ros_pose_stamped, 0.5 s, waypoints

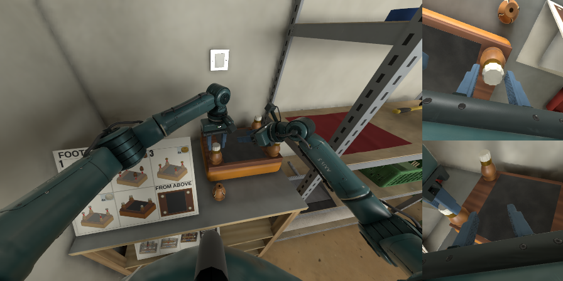R 577 -138 212, 59 57 -57, 70 -72 0, 52. L 546 -20 188, 0 1 -100, -28 96 1, 45. Base. Head 0 39. Camera 115 0 564, 78 0 -63, 0 -100 0
right_pose: {position: {x: 0.5768, y: -0.1382, z: 0.2120}, orientation: {x: -0.823, y: -0.332, z: -0.427, w: 0.174}}
right_gripper: {position: 0.0515}
left_pose: {position: {x: 0.5462, y: -0.0196, z: 0.1879}, orientation: {x: -0.141, y: 0.990, z: 0.003, w: 0.002}}
left_gripper: {position: 0.0450}
base: {forward: 0.0000, left: 0.0000, turn_left: 0.000}
head: {pan: 0.001, tilt: 0.681}

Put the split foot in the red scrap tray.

right_pose: {position: {x: 0.5769, y: -0.1383, z: 0.2122}, orientation: {x: -0.823, y: -0.332, z: -0.428, w: 0.174}}
left_pose: {position: {x: 0.5463, y: -0.0195, z: 0.1881}, orientation: {x: -0.645, y: 0.764, z: 0.003, w: 0.001}}
base: {forward: 0.0000, left: -0.0002, turn_left: 0.000}
head: {pan: 0.003, tilt: 0.680}
